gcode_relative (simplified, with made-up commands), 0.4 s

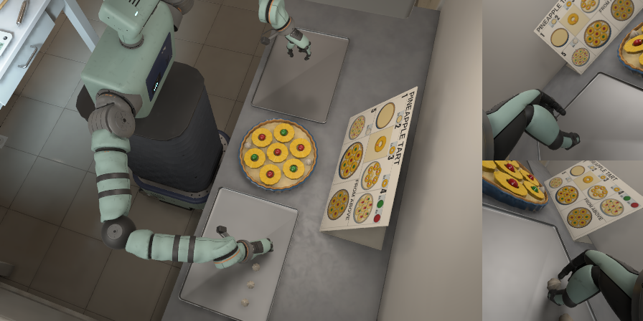R 568 -402 23, 0 0 -100, 84 55 0, 13, tips 13 21 105, 13 57 105, 6 36 62. L 504 242 135, -1 0 -100, -100 0 1, 24, tips 13 -14 105, 13 -65 106, 5 -37 62. Base. Camera 694 -605 1293, -20 34 -92, 94 32 -9

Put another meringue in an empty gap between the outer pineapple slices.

T1 G91 G1 X-0.2 Y0.1 Z-5.2 A0.0 B0.0 C0.0 S9.4
T1 M100 (thumb) 0.4 2.1 -0.9
T1 M100 (index) 0.1 -2.8 0.1
T2 G91 G1 X0.0 Y0.0 Z0.0 A0.0 B0.0 C0.0 S23.8
